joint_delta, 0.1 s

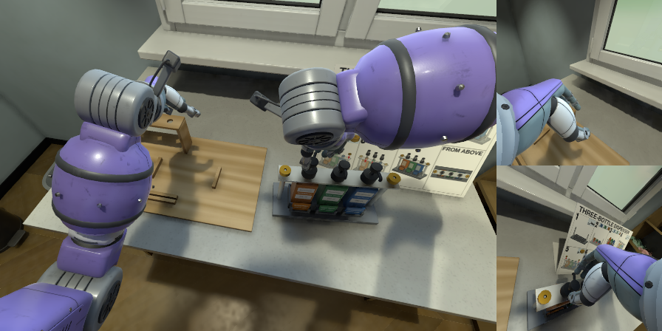R joints 115 33 -105 124 57 -104 135, 442 -117 203, 0 0 -100, 72 -69 0, 38, tips 16 20 125, 24 73 126, 6 73 126, -10 40 63. L joints 41 13 -11 126 1 -92 73, 539 157 242, 45 -45 -78, -71 -71 0, 26, tips 15 -19 124, 15 -76 126, 6 -44 74, -10 -41 66. Torso joints 457. Base. Head 3 54. Camera 147 4 574, 58 3 -81, 5 -100 0

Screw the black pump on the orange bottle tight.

R534590457574398658273501t499500500i500500500m500500500r500500503 L500500500500499500500501t500500500i500500500m500500500r500500499 B500500500 E500500
